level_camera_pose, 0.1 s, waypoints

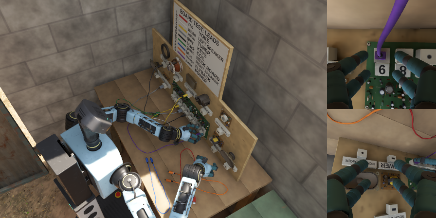R 215 1163 663, 43 69 58, -80 -1 61, 40, tips 19 -29 131, 19 27 131, -19 27 131, -19 -27 131. L 195 1239 912, 84 42 34, -38 2 92, 41, tips 19 28 131, 19 -29 131, -19 -27 131, -19 27 131. Base. Camera 1318, 0 75 66, 100 0 0
R554791416543569558420499561040t500500500i500500500m500500500r500500500 L549810478584542534462502592041t500500500i500500500m500500500r500500500 B500500500

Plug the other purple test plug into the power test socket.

R554790416543569558420500561043t500499500i500503500m500503500r500498500 L549810478584543534461502592041r500501500
